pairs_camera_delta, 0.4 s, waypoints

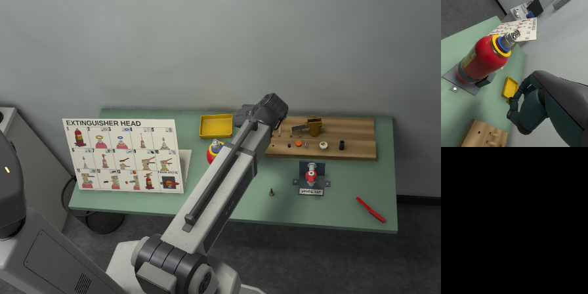R 102 -61 1641, 26 31 92, -93 -18 32, 0, tips 18 39 104, 19 55 103, 7 32 71, -8 28 66, -17 30 57. Base. Camera 1557, -15 -54 -83

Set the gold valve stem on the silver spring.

position x=-81 y=-4 z=-86 rotation rx=-3.2 ry=-10.5 rz=-15.9 thumb thumb_x=+0 thumb_y=+5 thumb_z=-2 index index_x=+1 index_y=-5 index_z=-3 middle middle_x=+0 middle_y=+0 middle_z=+1 ring ring_x=+0 ring_y=+0 ring_z=-1 little little_x=+0 little_y=+0 little_z=+1 | base forward=+0 left=+0 turn_left=+0.0
